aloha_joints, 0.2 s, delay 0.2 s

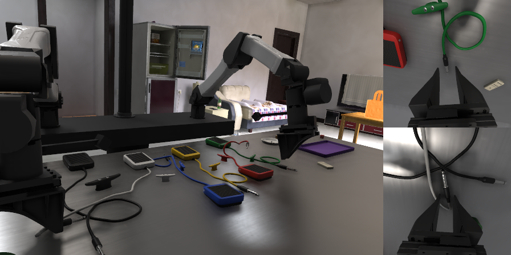R joints -12 67 38 68 89 73, 590 -366 815, 12 -1 -99, 99 8 12, 26. L joints 1 50 64 50 88 20, 557 271 840, 27 -4 -96, -31 94 -12, 32. Camera 1053 -434 1088, -80 57 -22, 56 82 7
[0.016, 0.872, 1.113, 0.879, 1.536, 0.349, 0.43, -0.210, 1.167, 0.665, 1.188, 1.551, 1.280, 0.35]

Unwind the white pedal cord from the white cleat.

[0.019, 0.897, 1.131, 0.825, 1.536, 0.361, 0.43, -0.210, 1.144, 0.687, 1.196, 1.552, 1.279, 0.35]
